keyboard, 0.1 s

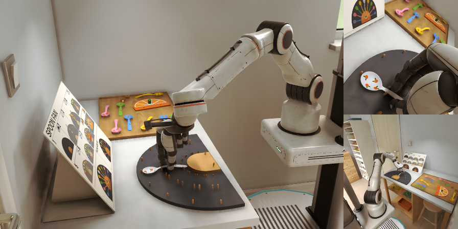R -23 590 981, -1 100 0, -31 0 95, 13, tips 21 50 176, 34 84 178, 9 84 178, -14 61 80, -32 59 73. Base. Camera 627, -1 39 92, 100 2 0

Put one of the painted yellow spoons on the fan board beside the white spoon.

> a1 r2 w1 ring 0 -2 7 little 0 0 5
